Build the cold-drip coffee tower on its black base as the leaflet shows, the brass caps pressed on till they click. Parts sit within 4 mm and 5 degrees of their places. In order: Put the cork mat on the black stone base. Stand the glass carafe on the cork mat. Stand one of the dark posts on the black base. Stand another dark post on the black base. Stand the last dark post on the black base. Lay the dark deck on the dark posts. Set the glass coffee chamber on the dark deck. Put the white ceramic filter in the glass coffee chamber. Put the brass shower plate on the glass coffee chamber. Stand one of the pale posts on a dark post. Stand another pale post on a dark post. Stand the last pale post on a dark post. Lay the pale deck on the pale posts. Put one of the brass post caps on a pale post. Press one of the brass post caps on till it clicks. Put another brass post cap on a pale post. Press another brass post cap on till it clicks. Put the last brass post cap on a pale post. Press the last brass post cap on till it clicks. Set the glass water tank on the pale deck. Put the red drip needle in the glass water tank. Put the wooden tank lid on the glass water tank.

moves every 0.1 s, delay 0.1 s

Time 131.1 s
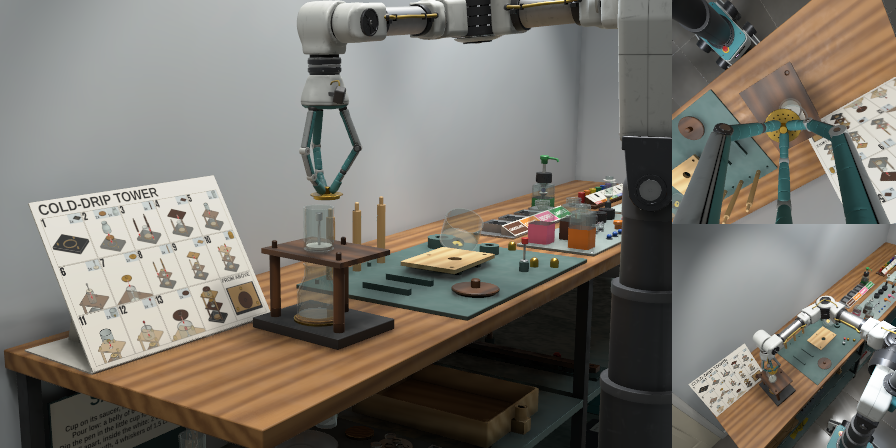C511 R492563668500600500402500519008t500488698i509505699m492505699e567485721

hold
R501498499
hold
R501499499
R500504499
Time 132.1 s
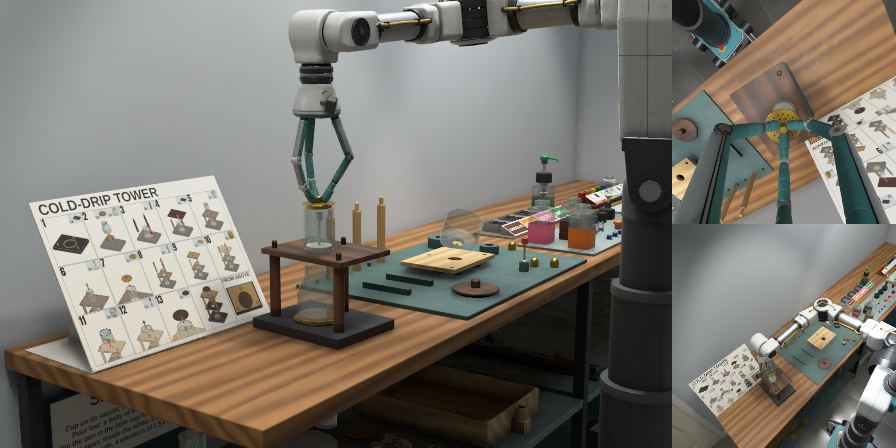C511 R489567667500600500402500519008t500488698i509505699m492505699e565486719

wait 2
R501500499t500506498i492494497m508495497
Rt500501500i500500501m500500501
Rt500499500i501501500m499501500
Rt500499500i501501500m499501500
Rt500498499i502501499m498501499
Rt500497500i503501500m498501500
Rt500494500i508504500m492504500
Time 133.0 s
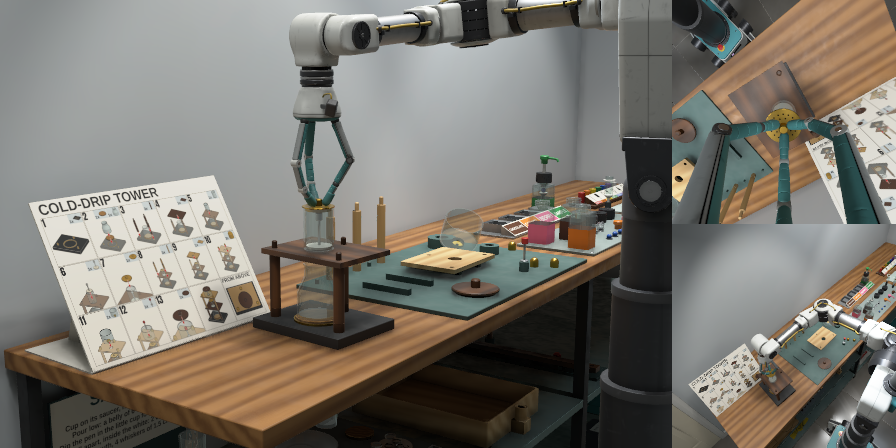C511 R489568667500600500402500519013t500486699i510506699m490506699e565487719

Rt500495501i509505501m491505501
Ri509505501m491505501
Ri506504501m494503501
R500495498m495502501
R500488498t500502499i497498499m503498499
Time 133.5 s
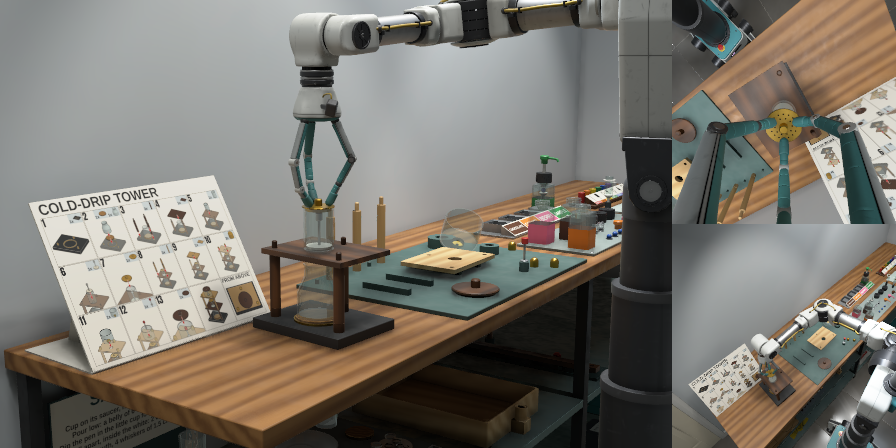C511 R489568667500600500402500519030t500480699i519511699m481511699e565487719

R500484498t500508498i488493497m512493497
Rt500513496i482490494m519490494
Rt500496501i502501501m498501501
R501498499
Rt500491503i510506504
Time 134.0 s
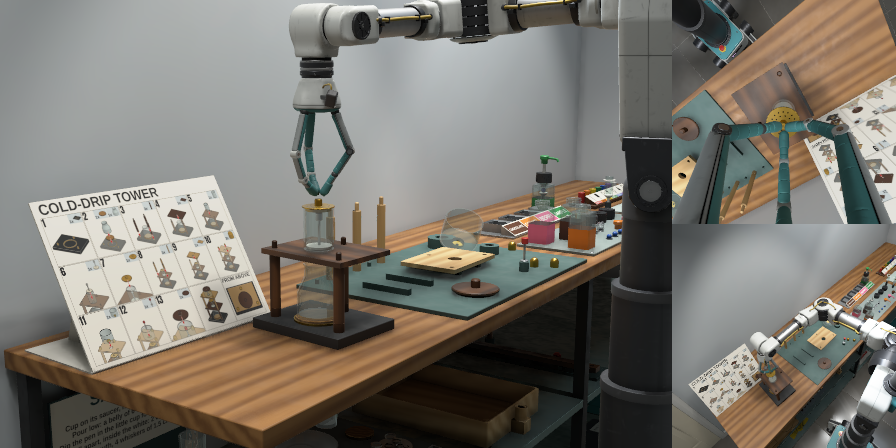C511 R489564667500600500402500519007t500488697i508505696m493504696e565485719

hold
R501496501t500497501i503502501m497502501
R501491506t500497500
R502490518i502501500
R503494533m499501500
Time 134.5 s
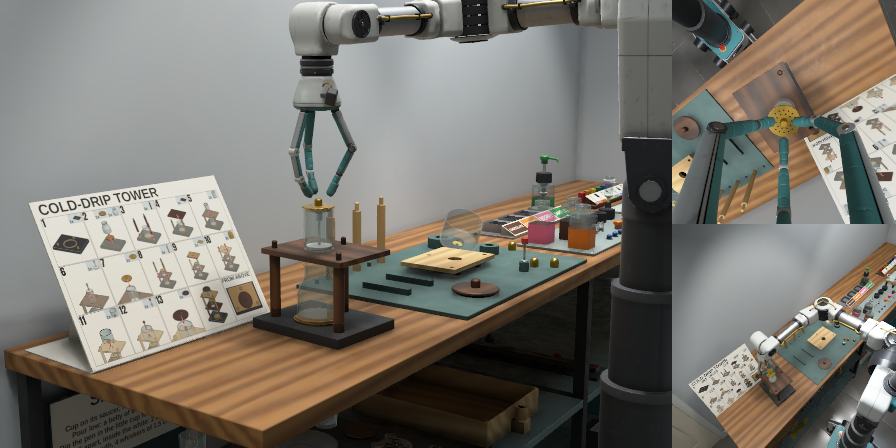C511 R489563668500600500402500519032t500477700i519511700m481511700e565485720

R504502547
R504508556e521503523
R504513560e521504522
R504514562e522505521
R505515562e521507519
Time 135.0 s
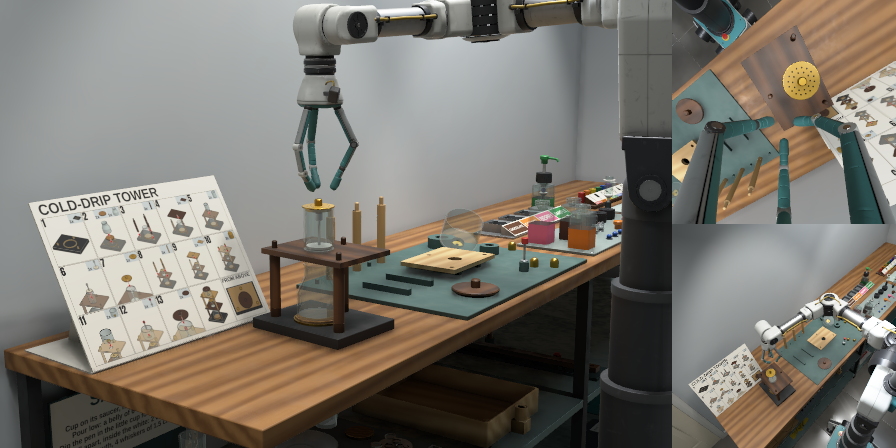C511 R490564689500600500402500519034t500476700i520512700m480512700e573485729

R505514562e520507517
R505515562e517506514
R504515562e514506511
R504514562
R504514561
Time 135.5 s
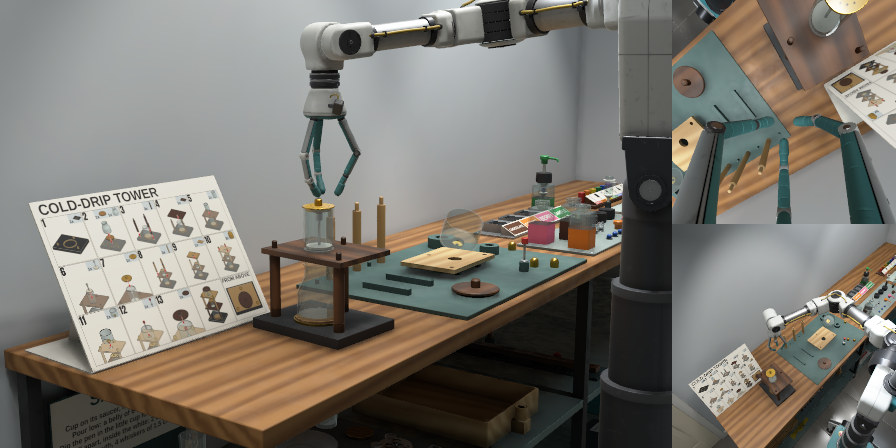C511 R492571718500600500402500519034t500476700i520512700m480512700e582487736

R504514561
R505514560
R505513554
R504510545e495505497
R503506530e496502497
